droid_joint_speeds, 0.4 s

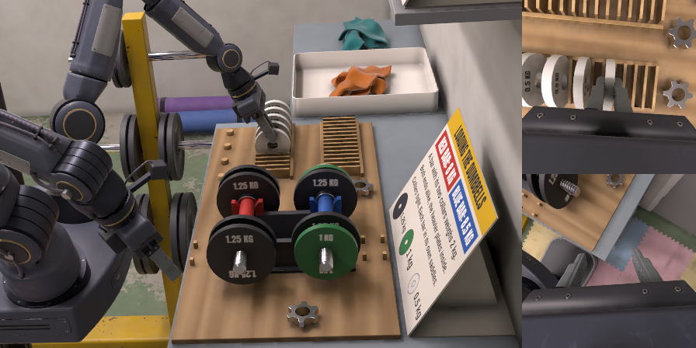R joints 5 -17 -17 121 -1 54 -60, 327 -318 1072, 36 25 -90, 57 -82 0, 69. L joints 22 20 -10 110 1 18 -36, 463 408 925, 43 0 -90, 0 -100 0, 13. Torso joints 518. Base. Camera 607 -1432 1853, -8 87 -49, 100 6 -7

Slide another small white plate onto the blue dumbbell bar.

[0.00, 0.00, 0.00, 0.00, 0.00, 0.00, 0.00, 0.38, -0.15, -0.15, -0.09, -0.03, -0.09, 0.19, 0.13, 0.94, 0.000, 0.000, 0.000, 0.000]
